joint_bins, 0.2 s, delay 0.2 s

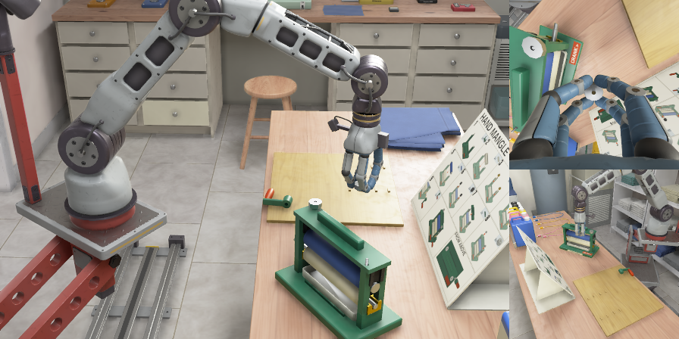R joints 61 35 82 0 63 -63, 588 -548 222, 0 0 -100, 100 4 0, 1, tips 19 -9 146, 18 8 145, -18 8 145, -18 -8 145. Torso joints 404. Base. Camera -551 -1165 947, 68 55 -47, 63 -78 -1

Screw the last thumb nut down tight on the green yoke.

135 129 124 128 131 92 0 128 129 128 128 127 128 128 127 127 128 128 128 128 128 128 128
